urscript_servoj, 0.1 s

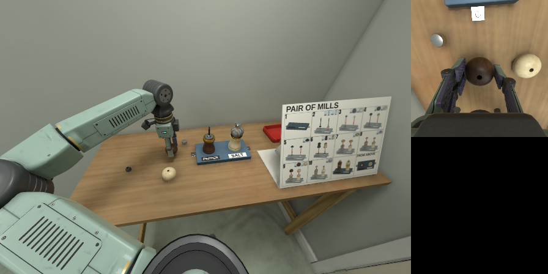R joints -66 105 79 110 72 95 -132, 669 66 915, 0 -1 -100, -100 8 0, 50. Torso joints 602. Base. Head -9 41. Camera 239 -13 1339, 74 -12 -66, -16 -99 0
servoj([-1.1541, 1.8307, 1.3778, 1.9237, 1.2545, 1.6533, -2.2990])
rq_move(148)
set_torso([0.602])
set_base([0.000, 0.000, 0.0000])
set_head([-0.1599, 0.7213])

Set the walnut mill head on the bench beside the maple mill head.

servoj([-1.1653, 1.8095, 1.4203, 1.9461, 1.2957, 1.6222, -2.3134])
rq_move(169)
set_head([-0.1586, 0.7204])
